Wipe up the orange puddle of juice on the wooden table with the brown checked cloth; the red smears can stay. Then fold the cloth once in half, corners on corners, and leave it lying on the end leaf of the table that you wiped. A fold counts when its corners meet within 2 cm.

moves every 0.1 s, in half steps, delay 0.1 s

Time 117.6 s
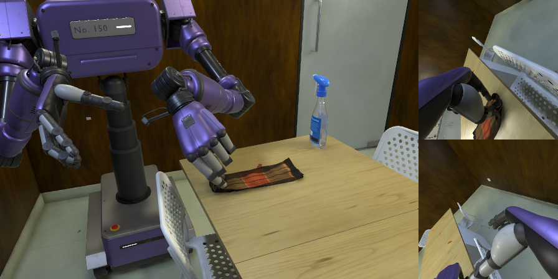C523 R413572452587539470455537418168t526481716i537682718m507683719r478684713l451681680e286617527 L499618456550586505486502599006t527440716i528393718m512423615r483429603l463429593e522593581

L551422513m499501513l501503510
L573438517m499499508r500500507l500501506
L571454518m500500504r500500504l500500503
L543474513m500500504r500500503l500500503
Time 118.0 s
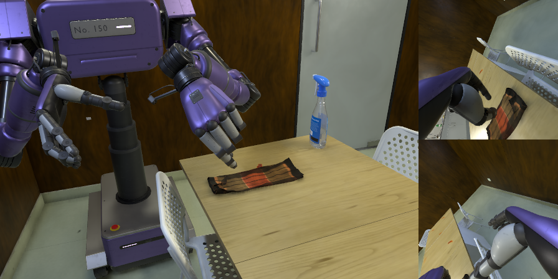C523 R413572452587539471456537418168t526481716i537682718m507683719r478684713l451681680e286617528 L509601458550586505487502599016t526448717i527387719m511424626r482428611l463431601e529586580

L514492505m500500504r500501503
Lm500500503r500501502l501501502
Lm499500502r500501502
L510494508498502499500t500502500i500499500m499500501
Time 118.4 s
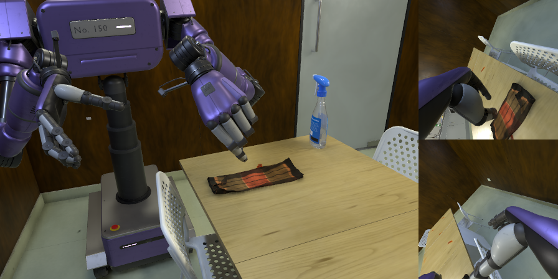C523 R413572452587539470456537418168t526481716i537682718m507683719r478684713l451681680e286617527 L514598459549587505487502599017t526448717i527387719m511424629r482429615l462431604e532585582

L542492526492510500500
L576490544484520502500t500503500i500498500m499500500
L593492553480524503500i500499500e590510633
L592496556480524503500t501502500i501498500m499500500e587502644
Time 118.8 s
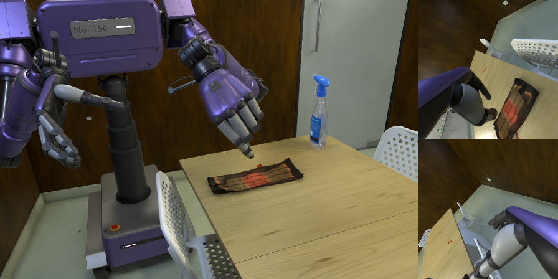C523 R413572452587539471456537418168t526481716i537682718m507683719r478684713l451681680e286617528 L522597463550586497494507600019t526450717i527386719m510424630r482429616l463432604e541586593

L586500555482522503500m499500500e577494645
L584504558483520505500t500501500m498500500
L583512562483518505500
L579522563484518502500i501499500m498500500
